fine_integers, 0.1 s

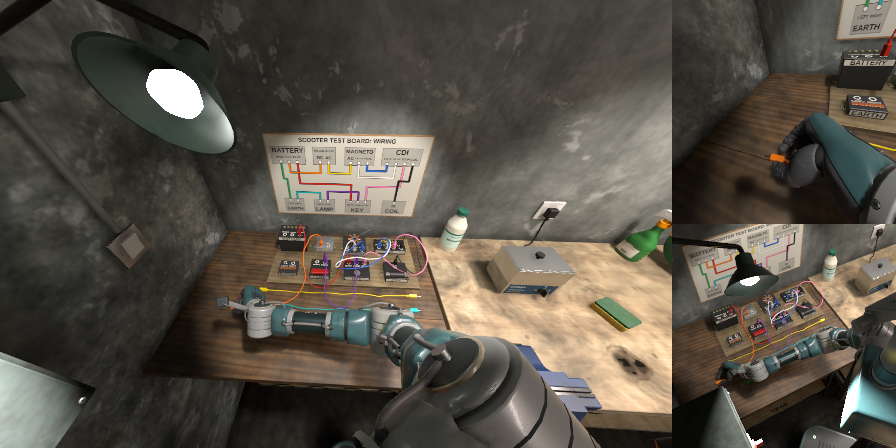R 617 -41 28, 44 51 -74, 76 -65 1, 7, tips 16 31 124, 16 63 125, 6 43 74, -10 40 66, -21 39 60. Base. Camera 118 -56 718, 58 -47 -66, -63 -77 0
61716,-4055,2770,-24377,-11285,-9457,664,1560,3125,12422,1551,6261,12535,608,4318,7382,-977,4016,6598,-2090,3875,5990,0,0,0

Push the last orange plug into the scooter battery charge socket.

62040,-4040,1698,-24358,-11267,-9498,662,1564,3151,12466,1538,6245,12529,573,4354,7361,-987,4027,6566,-2064,3862,5986,6,7,1
